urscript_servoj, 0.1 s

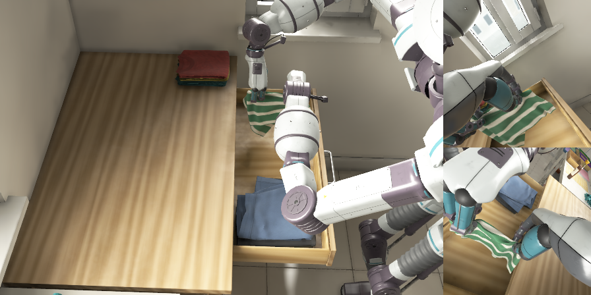R joints 81 82 -79 107 101 -64 -69, 523 -480 237, -1 -28 -96, 5 96 -28, 0, tips 23 51 151, 31 72 154, 5 70 153. L joints 71 -3 -86 96 48 -43 4, 383 -472 235, -2 -33 -94, 4 94 -33, 0, tips 24 -53 151, 31 -71 155, 6 -68 153. Torso joints 495. Base. Camera 682 1061 1618, -1 -67 -74, -100 1 1
servoj([1.4091, 1.4326, -1.3714, 1.8640, 1.7545, -1.1228, -1.2009]) # right
rq_move(255) # right
set_thumb([0.023, 0.051, 0.151]) # right
set_index([0.031, 0.072, 0.154]) # right
set_middle([0.005, 0.070, 0.153]) # right
servoj([1.2434, -0.0565, -1.4966, 1.6827, 0.8426, -0.7544, 0.0621]) # left
rq_move(255) # left
set_thumb([0.024, -0.053, 0.151]) # left
set_index([0.031, -0.071, 0.155]) # left
set_middle([0.006, -0.068, 0.153]) # left
set_torso([0.495])
set_base([0.000, 0.000, 0.0000])

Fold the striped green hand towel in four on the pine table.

servoj([1.4305, 1.4449, -1.3508, 1.8881, 1.7944, -1.1458, -1.1920]) # right
set_thumb([0.026, 0.076, 0.140]) # right
set_index([0.029, 0.054, 0.146]) # right
set_middle([0.006, 0.063, 0.150]) # right
servoj([1.3118, -0.0462, -1.5102, 1.7308, 0.8596, -0.7817, 0.1304]) # left
set_thumb([0.025, -0.077, 0.140]) # left
set_index([0.029, -0.051, 0.146]) # left
set_middle([0.006, -0.061, 0.150]) # left
set_base([0.000, 0.000, -0.0001])
